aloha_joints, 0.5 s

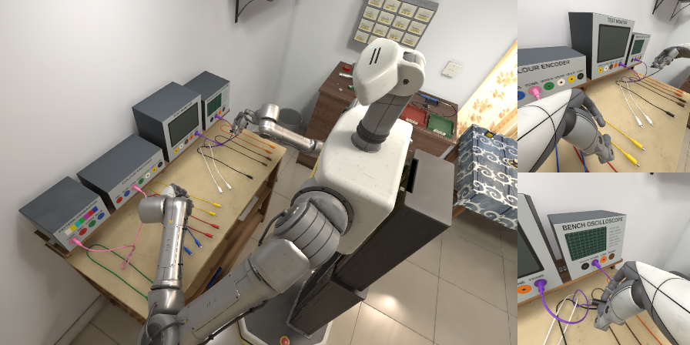R joints 2 29 -16 123 3 -79 89, 570 -312 892, 36 41 -84, 66 -75 -8, 0, tips 18 40 122, 19 61 123, 7 49 68, -11 47 61. L joints 24 48 -44 119 63 -52 42, 507 101 875, -36 -50 -79, -88 46 11, 6, tips 17 -34 122, 18 -67 124, 7 -47 80, -11 -44 71. Torso joints 781. Base. Camera 97 532 1744, 22 -61 -76, -87 -48 13
[0.411, 0.837, -0.760, 2.085, 1.091, -0.908, 0.727, 0.06, 0.017, -0.034, 0.122, 0.018, -0.067, 0.124, 0.007, -0.047, 0.080, -0.011, -0.044, 0.071, 0.037, 0.498, -0.277, 2.147, 0.050, -1.371, 1.551, 0.00, 0.018, 0.040, 0.122, 0.019, 0.061, 0.123, 0.007, 0.049, 0.068, -0.011, 0.047, 0.061, 0.781, 0.000, 0.000, 0.000]

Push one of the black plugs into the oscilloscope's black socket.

[0.642, 0.656, -0.917, 1.664, 1.728, -1.183, -0.321, 0.06, 0.017, -0.034, 0.122, 0.018, -0.067, 0.124, 0.007, -0.047, 0.080, -0.011, -0.044, 0.071, 0.305, 0.225, -0.356, 1.664, -0.591, -1.627, 2.112, 0.00, 0.019, 0.052, 0.118, 0.021, 0.051, 0.118, 0.007, 0.048, 0.068, -0.011, 0.047, 0.061, 0.782, 0.000, 0.000, 0.000]
